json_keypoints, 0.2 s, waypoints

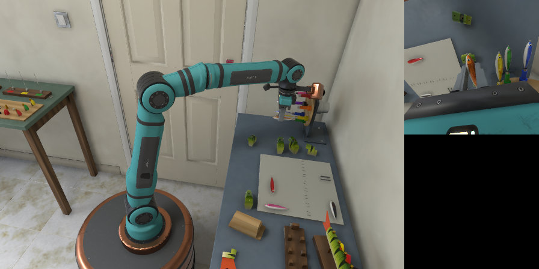R 633 356 177, 0 -1 -100, -3 100 -1, 17. Base. Camera 518 -733 875, -18 77 -61, 97 22 0
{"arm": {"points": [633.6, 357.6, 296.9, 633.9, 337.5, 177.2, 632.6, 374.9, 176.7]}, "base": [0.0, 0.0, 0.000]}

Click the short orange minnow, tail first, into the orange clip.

{"arm": {"points": [626.6, 416.5, 318.4, 627.1, 406.2, 198.4, 626.6, 426.2, 198.3]}}
